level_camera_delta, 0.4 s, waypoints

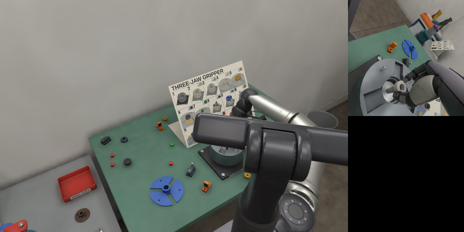R 187 760 736, 0 100 0, -87 0 -50, 11, tips 13 23 104, 13 56 105, 6 37 53, -9 35 47. Base. Camera 1721, -3 64 77, 100 5 0

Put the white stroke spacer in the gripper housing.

R500506500500500500489t501510498i502489497m500500500r500500500 B500500500
